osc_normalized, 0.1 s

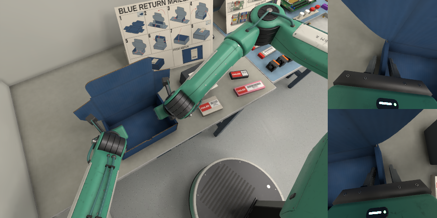R 605 37 28, 41 -14 -90, -31 -95 0, 40. L 691 257 30, 52 -17 -83, -31 -95 0, 34. Base. Camera 392 295 690, 29 -35 -89, -75 -66 2

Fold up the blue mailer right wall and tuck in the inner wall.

[0.000, 0.000, 0.000, 0.000, 0.000, 0.000, 0.27, 0.000, 0.000, 0.000, 0.000, 0.000, 0.000, 0.28, 0.000, 0.000, 0.000]
